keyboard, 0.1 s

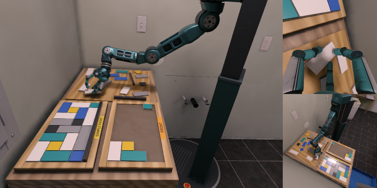R -279 505 944, -60 79 -14, -58 -31 75, 43, tips 0 -33 153, 19 11 149, -31 18 153. Base. Camera 565, 3 49 87, 100 -6 0

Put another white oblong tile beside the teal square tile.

> d17 r6 s11 e1 x14
